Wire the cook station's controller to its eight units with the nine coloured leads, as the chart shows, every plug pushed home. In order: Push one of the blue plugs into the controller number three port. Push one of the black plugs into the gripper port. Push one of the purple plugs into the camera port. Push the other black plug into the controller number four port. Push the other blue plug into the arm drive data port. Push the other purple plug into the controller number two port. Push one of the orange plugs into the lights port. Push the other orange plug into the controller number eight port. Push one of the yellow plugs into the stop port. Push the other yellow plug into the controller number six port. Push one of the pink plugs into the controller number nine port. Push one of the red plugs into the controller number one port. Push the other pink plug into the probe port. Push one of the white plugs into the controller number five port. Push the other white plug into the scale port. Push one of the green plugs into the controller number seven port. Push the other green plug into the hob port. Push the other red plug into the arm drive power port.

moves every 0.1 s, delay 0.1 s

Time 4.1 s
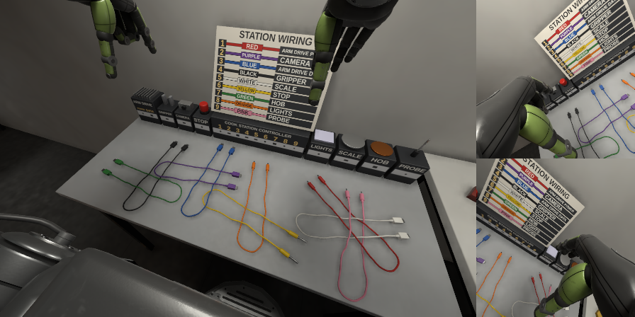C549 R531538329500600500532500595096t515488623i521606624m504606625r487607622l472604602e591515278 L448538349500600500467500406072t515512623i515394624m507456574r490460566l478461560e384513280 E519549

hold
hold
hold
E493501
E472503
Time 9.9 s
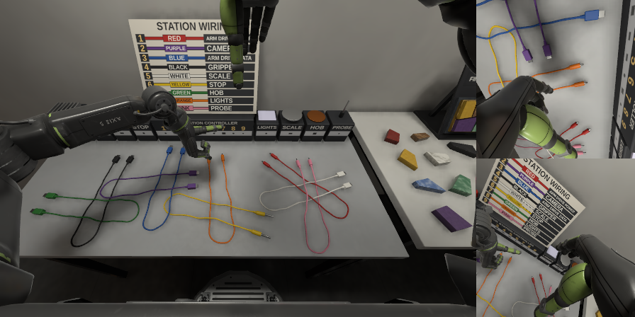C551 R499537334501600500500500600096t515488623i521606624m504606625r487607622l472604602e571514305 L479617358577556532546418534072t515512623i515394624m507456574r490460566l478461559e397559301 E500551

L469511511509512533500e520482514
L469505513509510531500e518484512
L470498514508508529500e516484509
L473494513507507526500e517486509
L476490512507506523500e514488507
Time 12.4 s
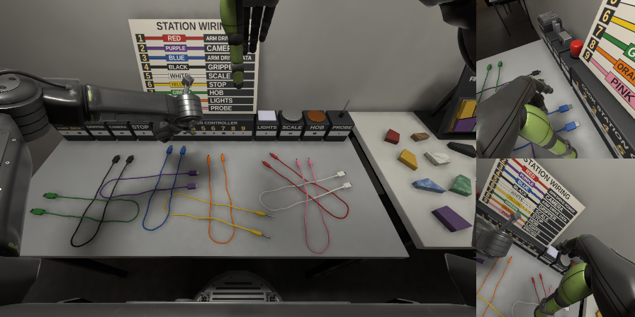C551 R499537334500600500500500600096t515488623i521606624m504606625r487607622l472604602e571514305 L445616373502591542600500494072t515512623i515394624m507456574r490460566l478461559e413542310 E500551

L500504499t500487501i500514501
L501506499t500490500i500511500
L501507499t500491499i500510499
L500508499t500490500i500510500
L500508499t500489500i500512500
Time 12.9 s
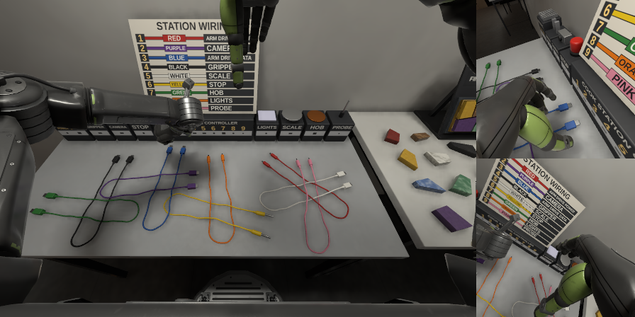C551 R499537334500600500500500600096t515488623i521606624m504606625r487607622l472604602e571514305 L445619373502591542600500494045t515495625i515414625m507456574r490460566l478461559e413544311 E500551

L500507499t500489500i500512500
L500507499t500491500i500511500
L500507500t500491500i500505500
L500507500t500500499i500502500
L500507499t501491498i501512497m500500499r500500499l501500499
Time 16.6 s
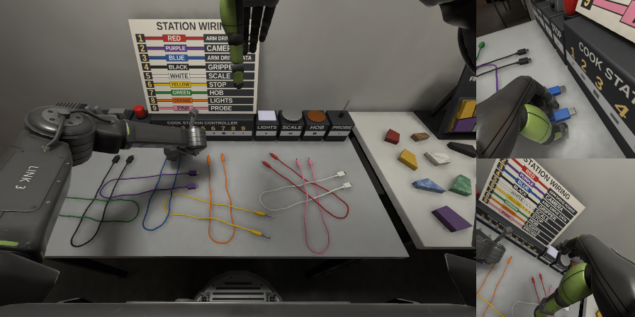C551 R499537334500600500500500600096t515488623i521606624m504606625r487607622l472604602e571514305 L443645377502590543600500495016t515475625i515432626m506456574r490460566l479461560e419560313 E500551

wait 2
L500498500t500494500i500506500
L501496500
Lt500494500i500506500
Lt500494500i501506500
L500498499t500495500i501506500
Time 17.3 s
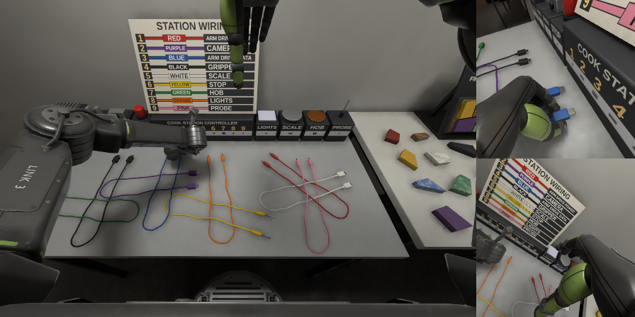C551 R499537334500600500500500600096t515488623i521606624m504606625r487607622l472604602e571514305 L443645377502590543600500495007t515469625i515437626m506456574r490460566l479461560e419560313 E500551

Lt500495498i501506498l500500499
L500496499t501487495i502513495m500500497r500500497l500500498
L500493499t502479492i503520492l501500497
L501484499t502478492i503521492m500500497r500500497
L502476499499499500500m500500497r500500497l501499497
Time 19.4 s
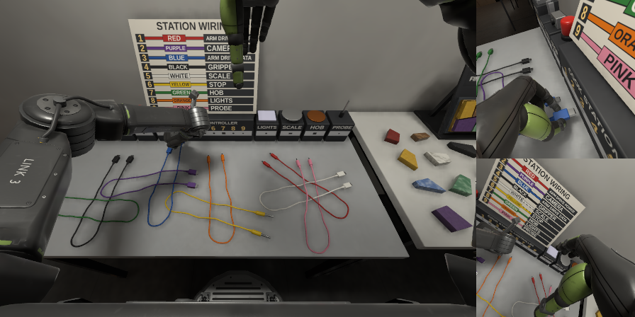C551 R499537334500600500500500600096t515488623i521606624m504606625r487607622l472604602e571514305 L445634382500591541600500501005t515467624i516440625m507455563r490457556l478458551e422555314 E500551

L500498505
L500498504
L501499503
L501499503
hold
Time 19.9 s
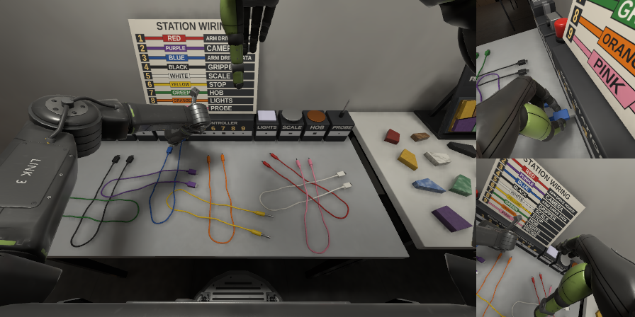C551 R499537334500600500500500600096t515488623i521606624m504606625r487607622l472604602e571514305 L444634386500591541600500501005t515467624i516440625m507455563r490457556l478458551e425556315 E500551

L500498500
hold
hold
Lt505478492i503520492
hold
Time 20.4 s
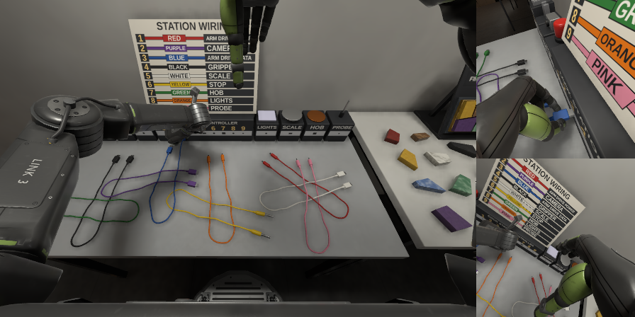C551 R499537334500600500500500600096t515488623i521606624m504606625r487607622l472604602e571514305 L445634386500591541600500501005t515467624i516440625m507455563r490457556l478458551e425556315 E500551

hold
L500499503501497501500t505474490i504524490
L500500507502495501500t505470487i505528487
L501500509502494500500t506469487i505529486
L502499510501494500500t507471487i502530485
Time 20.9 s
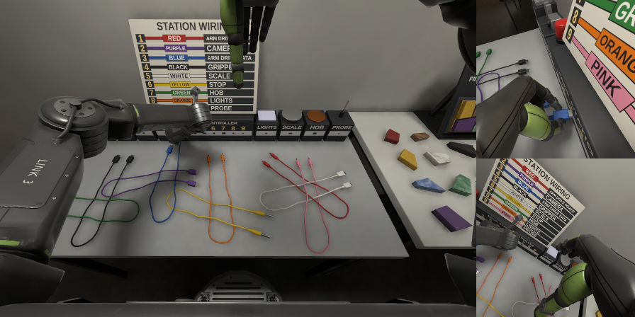C551 R499537334500600500500500600096t515488623i521606624m504606625r487607622l472604602e571514306 L444634387498591542600500505004t514466624i519440626m507455563r490457556l478458551e427558315 E500551

L502500512501495500500t510471487
L501500512501496500500
L500500510501497500500
L499499506501500500500t508472488
L498499501502506500500
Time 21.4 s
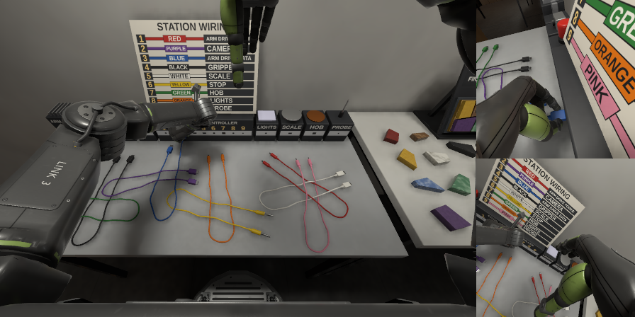C551 R499537335500600500500500600096t515488623i521606624m504606625r487607622l472604602e571514307 L445634391494591541599500514003t510465623i516439626m507455563r490457556l478458551e434560317 E500551

L497499496502510500500
L498499496501508500500
hold
L499499498
hold
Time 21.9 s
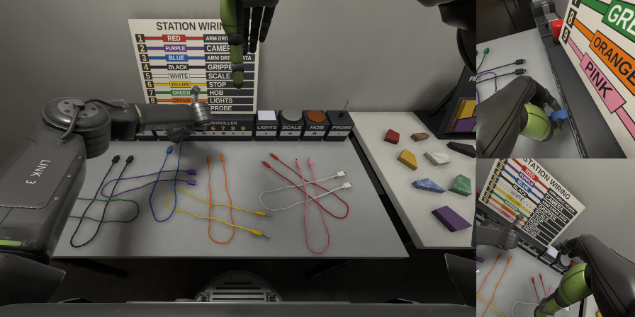C551 R499537334500600500500500600096t515488623i521606624m504606625r487607622l472604602e571514305 L445634389499590543600500504004t512465624i517439626m507455563r490457556l478458551e428558315 E500551

Lt503478491i503523490
Lt501492498i501508498
Lt500501500i500499500
Lt500503500i500497500
Lt500504500i500495500
Lt502507500i499492500m500501505r500502504l501502502
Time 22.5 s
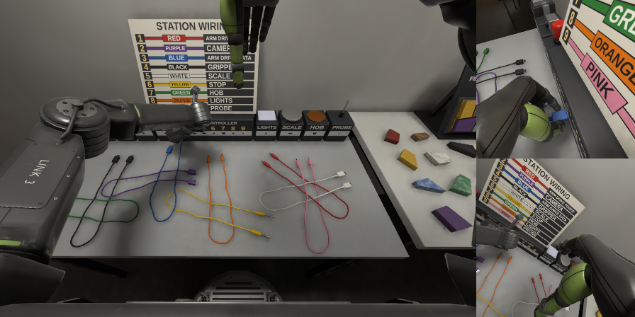C551 R499537334500600500500500600096t515488623i521606624m504606625r487607622l472604602e571514305 L444634389499590543600500503008t512469624i517438626m507455563r490457556l478458551e427558315 E500551

Lt503507500i499495500m500502507r500501503l500501503
Lt502504500m500502507r500502506l500502505
L501497498t501500500m499500506r500500504
L499486494m499500505r500500504
L494475490m500500502r500500502l501500502
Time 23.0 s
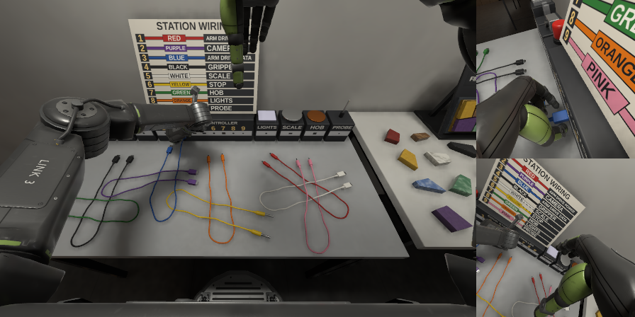C551 R499537334500600500500500600096t515488623i521606624m504606625r487607622l472604602e571514305 L444634388499590543600500503017t514476624i516431626m507457571r490459562l478460556e427557315 E500551

Re500502501 L479473485m500500502r500500502e474477493
L464478482r500500502l500500502
L455484481l500500502
L452489481r500501501
L452494481r500501501
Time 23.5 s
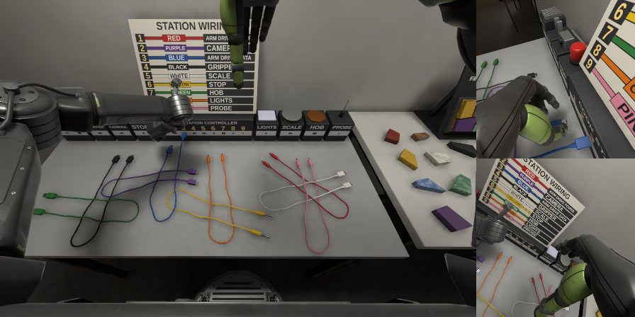C551 R499537334500600500500500600096t515488623i521606624m504606625r487607622l472604602e571514305 L430622381499590543600500504016t515475624i516431626m506457574r490459565l478461559e410547310 E500551

L453497480
L453500480
L453505481
L455512482
L457519482e476516477
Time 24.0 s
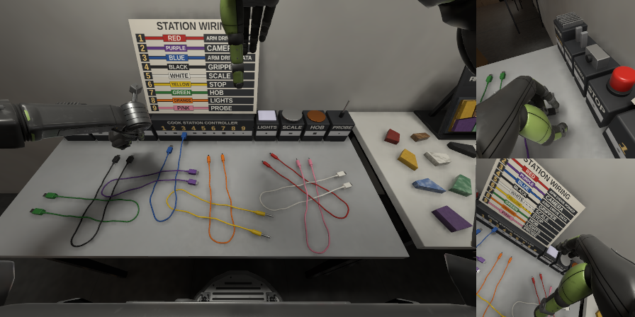C551 R499537334500600500500500600096t515488623i521606624m504606625r487607622l472604602e572514306 L404622371499590543600500503016t515475624i516431626m506457574r490460566l478461560e390545296 E500551

L459524483
L461525484500502500500
L469522486500503500500
L480516490501503501500
L491508494
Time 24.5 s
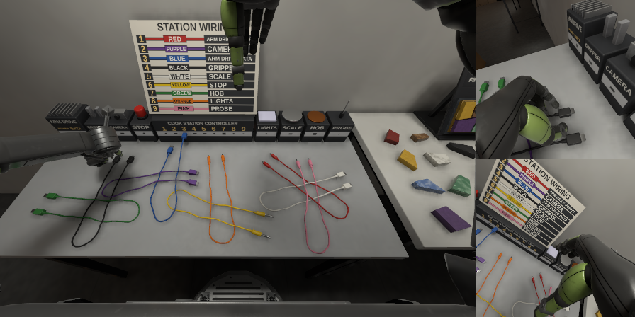C551 R499538334500600500500500600096t515488623i521606624m504606625r487607622l472604602e572515306 L383636363500591542600499501016t515475624i516431626m506457574r490460566l478461560e380552284 E500551

hold
hold
hold
hold
hold
L499501503500503500500
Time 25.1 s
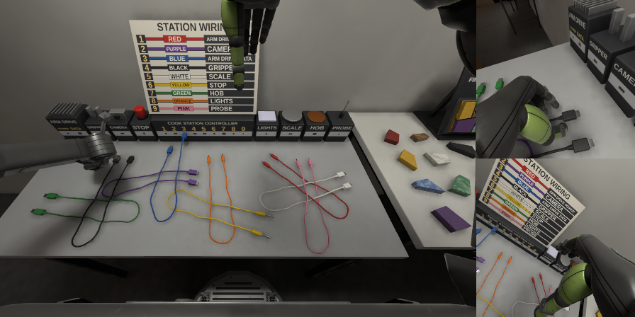C551 R499538334500600500500500600096t515488623i521606624m504606625r487607622l472604602e572515306 L380638362500590543600500499016t515475624i516431626m506457574r490460566l478461560e379553283 E500551

L497504506500506500500
L496507508500507500500
L497508508500507500500
L498510505500505500500
L500511501
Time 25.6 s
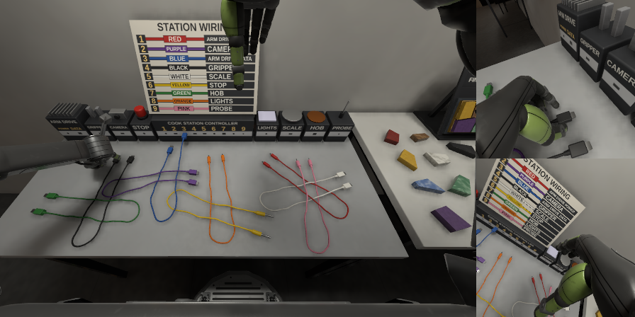C551 R499538334500600500500500600096t515488623i521606624m504606625r487607622l472604602e572515306 L379642366505591542599500490016t515475624i516431626m506457574r490460566l478461560e379555283 E500551

L501508500
L501503500
L501501499
hold
hold
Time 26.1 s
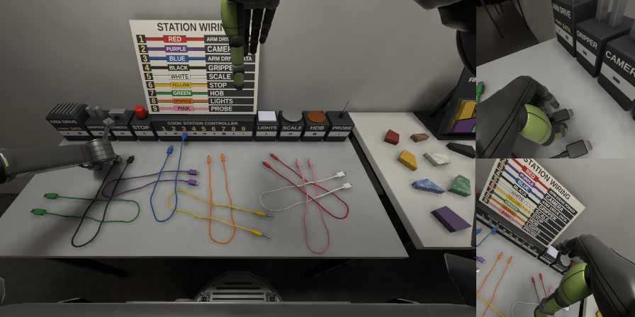C551 R499538334500600500500500600096t515488623i521606624m504606625r487607622l472604602e572515306 L379646366505591542599500488016t515475624i516431626m506457574r490460566l478461560e381557285 E500551

L501497499t500496500i499506500
L501496499
Lt500496500i500506499
Lt500496500i501507499
Li501506500
L501498499t500499500i500499500
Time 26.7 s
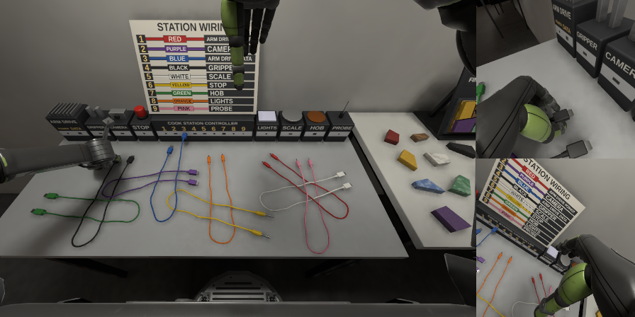C551 R499538334500600500500500600096t515488623i521606624m504606625r487607622l472604602e572515306 L379645366505591542599500488008t515470624i515438625m506457574r490460566l478461560e380557285 E500551

L501496499t501493498i501506498m500500499r500500499l500500499
L501492500t502485495i502514494m500500497r500500497l501500497
L499482500t502480493i503520492
L495474501500499500500m500500497r500500497l501499497e493495490
L483472507499497500500t502481493m500500497r500500497e496496495
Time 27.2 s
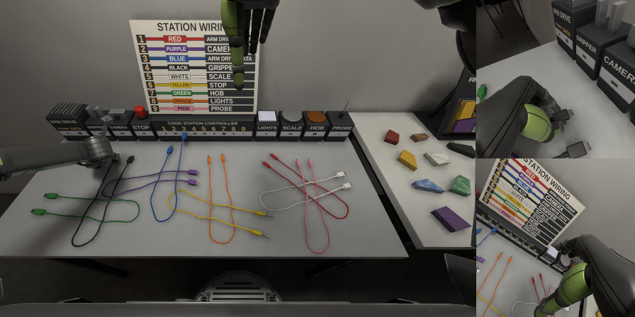C551 R499538334500600500500500600096t515488623i521606624m504606625r487607622l472604602e572515306 L379642366505591542599500488005t515468624i516440625m506456572r490460564l479461557e379555283 E500551

L471477514498494500500m500500497r500500497l500500498e503495505
L464484521498493500500m500500497r500500497l500500498
L463493522498494501500
L471500520499496501500m500500497r500499497l500499498
L481504515
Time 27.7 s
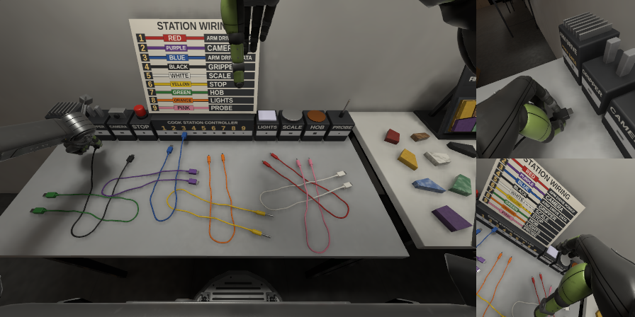C551 R499537334501600500500500600096t515488623i521606624m504606625r487607622l472604602e572514306 L363632375501592539600500498002t515466623i516442624m506456568r490460559l479460554e381553286 E500551

L491502507m500500497l500499498
Lm500500497r499499499
hold
hold
L501499499m500499499r500499499
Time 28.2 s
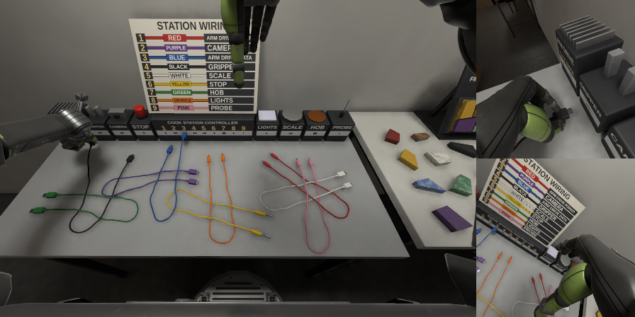C551 R499537334500600500500500600096t515488623i521606624m504606625r487607622l472604602e572514305 L358633379501592539600500499002t515466623i516442624m506456564r490458557l478459552e385556290 E500551

hold
hold
hold
hold
hold
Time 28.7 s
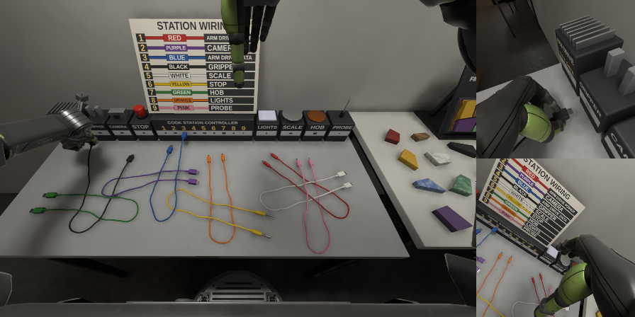C551 R499537334500600500500500600096t515488623i521606624m504606625r487607622l472604602e572514305 L358634379500592539600500499004t515467623i516441625m506455563r490458556l478459551e385556290 E500551

hold
hold
L501498503500501500500
L501499508499502500500
L501500512498502500500
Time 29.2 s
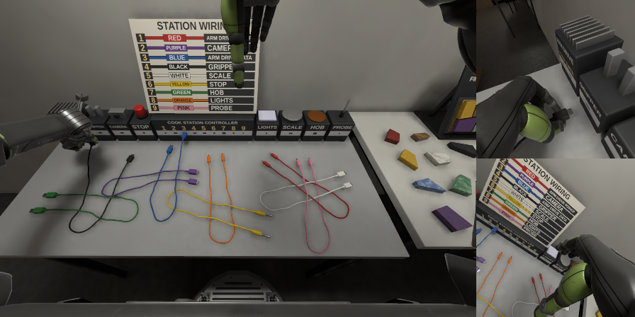C551 R499537334500600500500500600096t515488623i521606624m504606625r487607622l472604602e572514306 L358634380501592539600500499005t515467623i516441625m506455563r490458556l478459551e385556290 E500551

L501500512498502500500
L501498510
L501498507
L501498505
L500498504
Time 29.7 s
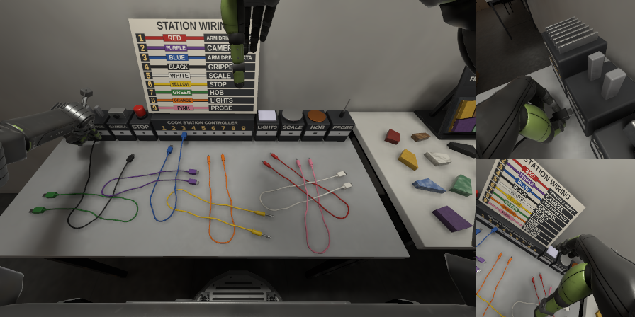C551 R499537334500600500500500600096t515488623i521606624m504606625r487607622l472604602e572514305 L358634386502593536600499496005t515468623i516441625m506455563r490458556l478459551e391559296 E500551

L501498504
L502498503
L502498502
L501498501
hold
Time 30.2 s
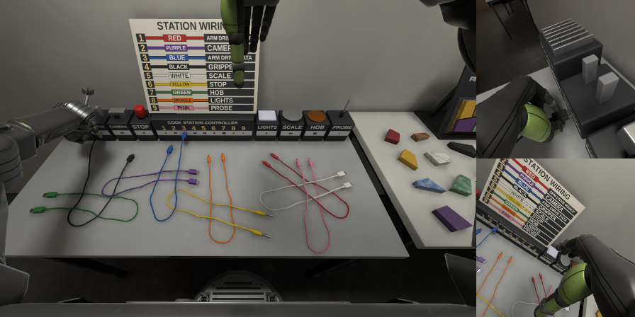C551 R499537334500600500500500600096t515488623i521606624m504606625r487607622l472604602e572514306 L357634388502593536600499496005t513467623i516440625m506455563r490458556l478459551e394561298 E500551

Lt506481494i504519492
hold
L502498502
L503498503
hold
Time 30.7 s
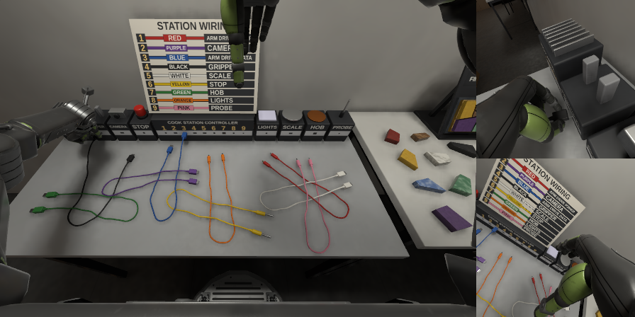C551 R499537334501600500500500600096t515488623i521606624m504606625r487607622l472604602e572514306 L357634388502593536600500496005t513467623i519441625m506455563r490458556l478459551e394561299 E500551

Lt507482494i500520492
hold
Lt508481494i502519492
hold
hold
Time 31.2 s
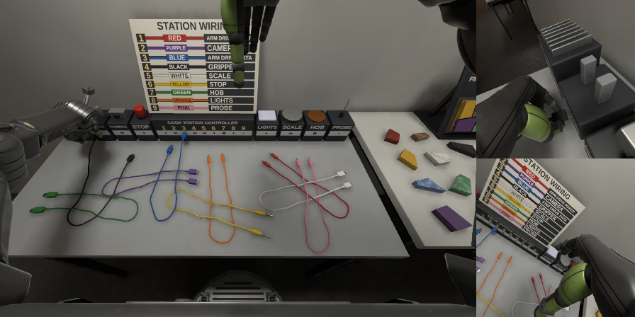C551 R499537334500600500500500600096t515488623i521606624m504606625r487607622l472604602e572514306 L357634389502593536600500496005t513467623i516440625m506455563r490458556l478459551e395561299 E500551

hold
L503498502501495500500t509477492i504522491
L504498502501490500500t509473489i505526488
L504498505501489500500t510472488i505527487
L504499508501491500500
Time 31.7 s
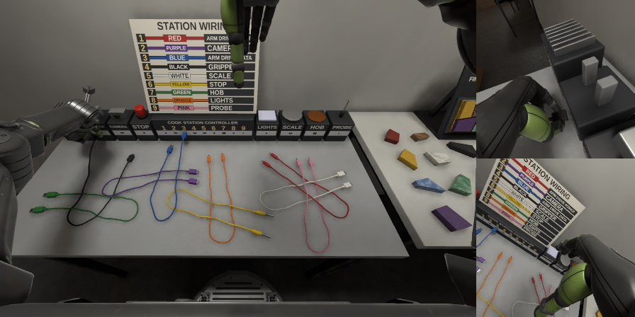C551 R499537334501600500500500600096t515488623i521606624m504606625r487607622l472604602e572514306 L358634389499593537600500503005t513467624i516441625m506455563r490458556l478459551e397562301 E500551

L504499509500494500500i505527487
L504499507500496500500
L503500504501497500500t513473489
hold
Lt507473489
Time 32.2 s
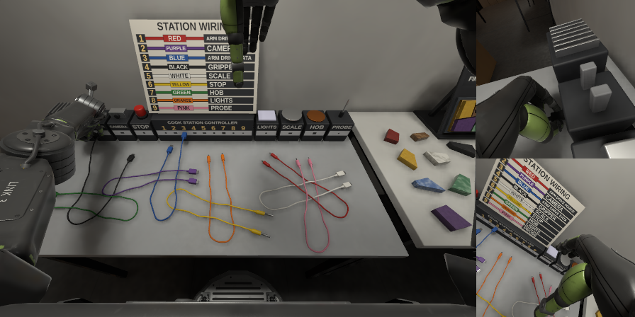C551 R499537335500600500500500600096t515488623i521606624m504606625r487607622l472604602e571514307 L358634392495593536599499515004t511467623i516441625m506455563r490458556l478459551e409568308 E500551

hold
L500500500500500500500
hold
hold
hold
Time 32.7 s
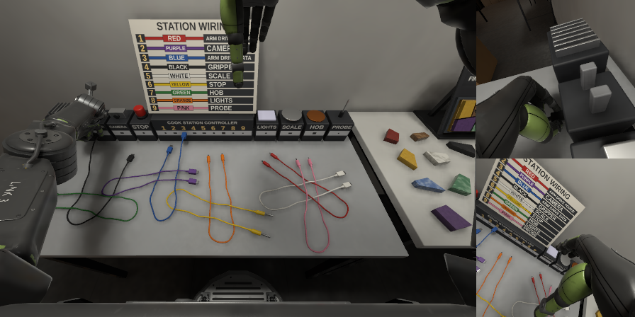C551 R499537335500600500500500600096t515488623i521606624m504606625r487607622l472604602e571514306 L357634391495593535599499516004t509466623i516441625m506455563r490458556l478459551e409568308 E500551

Lt508477491i505524489
Lt503490497i502510496
Lt500501500i500499500
Lt500502500i500497500
Lt501504500i500496500
Lt503506500i499493500m500501504r500500503l500501502
Lt505506501r500501504l501503503
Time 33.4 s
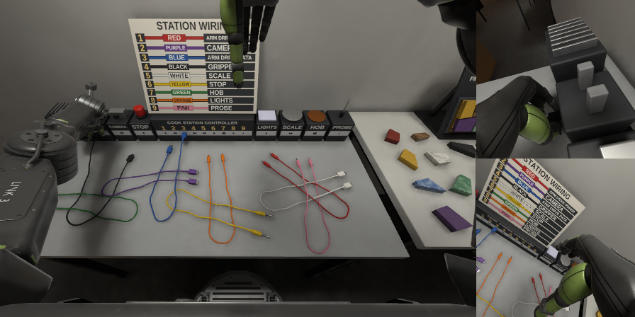C551 R499537334501600500500500600096t515488623i521606624m504606625r487607622l472604602e572514305 L358635391496593536599499515010t509471623i516437625m506455563r490458556l478459551e409568307 E500551

Lt504503501m500501508r500503504l500502505
L502496497t503501501m500500505r500501505
L504491497501501500500m500499504r500501505l501500503
L506486495501502500500m500500502r500499503l501500502
L507482493501503500500t502500500m500500502r500500502
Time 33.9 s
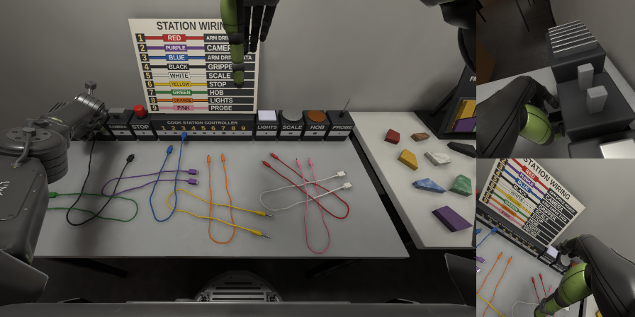C551 R499537334500600500500500600096t515488623i521606624m504606625r487607622l472604602e572514305 L358632391495593537599499514016t514475624i515431625m507456571r490460564l479461557e406566306 E500551

L510483492500504500500m500500502r500500502l500500502
L517485489500508500500m500500502
L524487486500513500500
L528488484501516499500
L535489482501520499500
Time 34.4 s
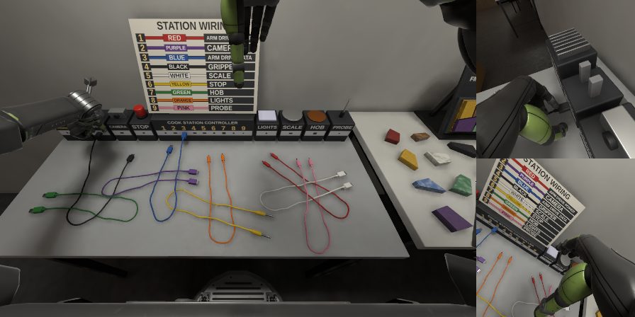C551 R499537334500600500500500600096t515488623i521606624m504606625r487607622l472604602e572514305 L366625386501593537600500499016t515475624i515431625m507457574r490460566l479461559e391553296 E500551

L543489478501524500500
L547490476501527500500
L548492476501528500500
L548495477501528499500e486494477
L548497477501528499500e489498481
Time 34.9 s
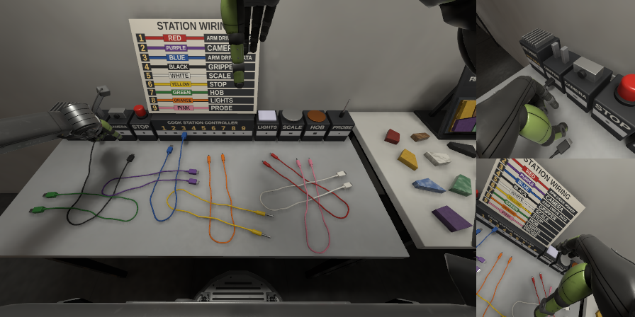C551 R499537334500600500500500600096t515488623i521606624m504606625r487607622l472604602e572514306 L390621374518592535589500454016t515475624i515431625m507457574r490460566l479461560e377547280 E500551

L548498477501528500500e491500483
L548499477501528500500
L548500476500528499500e493507487
L547501477500528499500
L546507478501528499500
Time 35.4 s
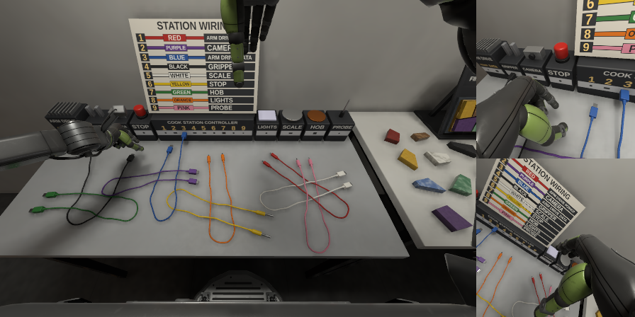C551 R499537334500600500500500600096t515488623i521606624m504606625r487607622l472604602e572515306 L416621361534592522554500416016t515475624i515431625m507457574r490460566l479461560e372548271 E500551

L546513479501527499500
L545517479500526499500
L545519479500525499500
L544520479501524499500
L542522480501523499500e509514516
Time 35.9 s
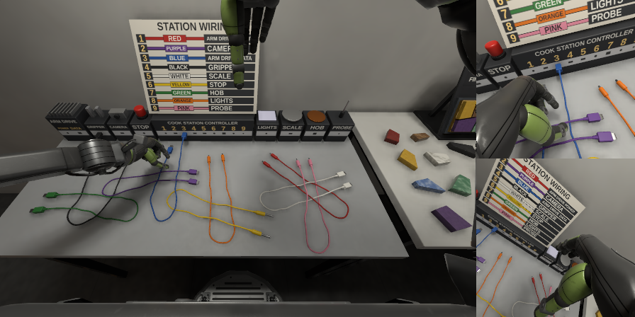C551 R499538334500600500500500600096t515488623i521606624m504606625r487607622l472604602e572514306 L440630349542591503508500400016t515475624i515431625m507457574r490460566l479461560e373551273 E500551

L535521483500519499500e509515515
L525517488500512499500
L513509494500506500500
L505504497500502500500
hold
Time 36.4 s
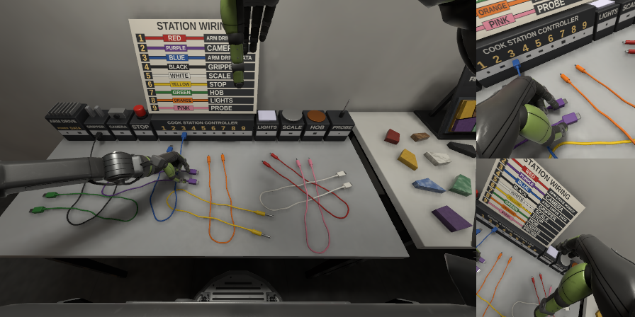C551 R499537334500600500500500600096t515488623i521606624m504606625r487607622l472604602e572514306 L454638343542590492483499402016t515475624i515431625m507457574r490460566l479461560e377556280 E500551

hold
L504500497
L507503496
L508506496500499501500
L507508496
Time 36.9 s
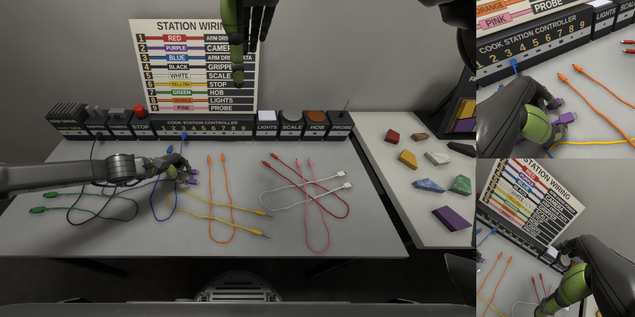C551 R499537334501600500500500600096t515488623i521606624m504606625r487607622l472604602e572514306 L455640342542590492483500401016t515475624i515431625m507457574r490460566l479461560e377558280 E500551

L505510496
L503510498
L502507499
L501504499
hold
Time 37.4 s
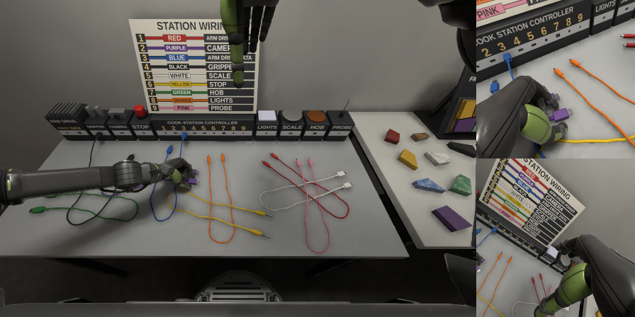C551 R499537334500600500500500600096t515488623i521606624m504606625r487607622l472604602e572514306 L457645341542590493484500401016t515475624i515431625m507457574r490460566l479461560e379563281 E500551

hold
hold
L501500499
L501501499
hold
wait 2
